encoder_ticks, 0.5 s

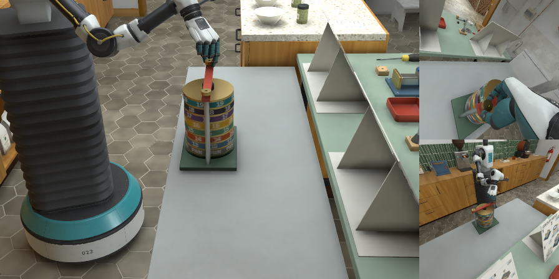R joints 34 29 86 -6 -100 53, 512 -507 268, 0 1 -100, 39 -92 -1, 11, tips 16 29 124, 16 65 125, 7 44 63, -10 41 57, -22 41 52. Torso joints 400. Base. Camera 169 -1889 878, 20 82 -54, 97 -25 -2
2438,2374,3029,1984,906,2651,11,16,29,124,16,65,125,7,44,63,-10,41,57,-22,41,52,400,0,0,2048

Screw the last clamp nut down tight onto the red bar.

2498,2324,2939,1865,851,2765,12,15,27,124,16,67,125,7,45,63,-10,41,57,-21,41,52,400,0,0,2048
